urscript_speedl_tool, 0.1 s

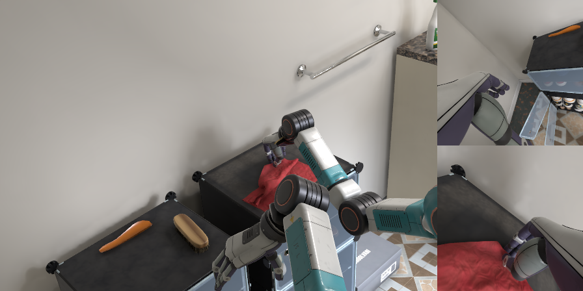R 69 1043 1506, -1 100 3, -54 -3 84, 0, tips 16 42 119, 20 57 122, 4 54 122, -12 50 120, -28 53 107. L -26 809 796, 0 100 0, 100 0 -6, 93, tips 15 10 122, 21 -103 119, 4 -105 123, -13 -106 119, -28 -102 98. Camera 1057, -6 54 84, 99 10 0

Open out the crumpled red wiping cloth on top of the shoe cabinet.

speedl(in_tool([-0.004, 0.008, -0.049, 0.00, 0.00, 0.00]), a=5) # right
rq_move(255) # right
set_thumb([0.000, 0.000, 0.000]) # right
set_index([0.000, 0.000, 0.000]) # right
set_middle([0.000, 0.000, 0.000]) # right
set_ring([0.000, 0.000, 0.000]) # right
set_little([0.000, 0.000, 0.000]) # right
speedl(in_tool([0.000, 0.000, 0.000, 0.00, 0.00, 0.00]), a=5) # left
rq_move(0) # left
set_thumb([0.000, 0.000, 0.000]) # left
set_index([0.000, 0.000, 0.000]) # left
set_middle([0.000, 0.000, 0.000]) # left
set_ring([0.000, 0.000, 0.000]) # left
set_little([0.000, 0.000, 0.000]) # left
